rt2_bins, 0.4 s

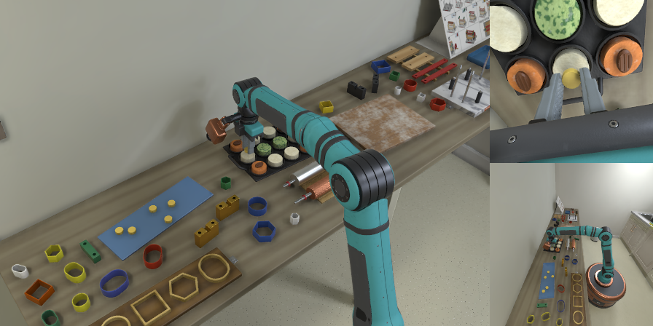R 697 -423 59, 0 0 -100, -88 47 0, 22. Camera 79 742 1181, 35 -65 -67, -88 -48 0

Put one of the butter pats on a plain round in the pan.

0 128 128 117 128 128 128 206
